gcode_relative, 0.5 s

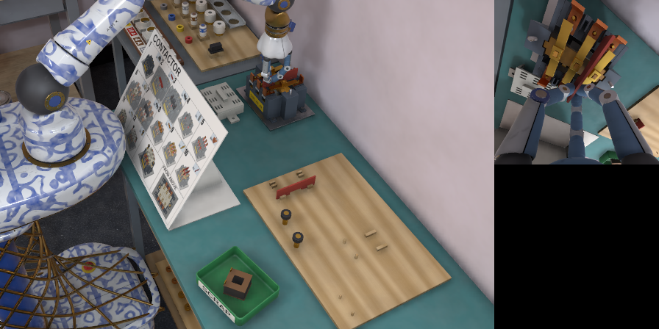R 651 0 972, 0 2 -100, 4 -100 -2, 1, tips 0 -11 147, 6 4 146, -6 3 146. Base. Camera -57 -1099 2006, 35 59 -73, 88 -47 4

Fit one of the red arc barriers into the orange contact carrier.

G91 G1 X-0.7 Y-0.4 Z-9.3 A-0.2 B-1.4 C0.1 S0.0
M100 (index) 1.0 -0.2 0.0
M100 (middle) -1.1 -0.4 0.4
